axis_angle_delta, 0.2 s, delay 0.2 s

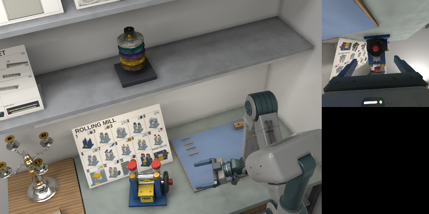R 436 166 107, 32 90 -28, -94 34 -1, 110. Base. Camera -442 553 1417, 71 -20 -68, -33 -94 -6

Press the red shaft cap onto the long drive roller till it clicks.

position: -0.4 -1.1 0.4; rotation: 0.57 0.11 0.82 0.2
base: 0.0 0.0 0.0
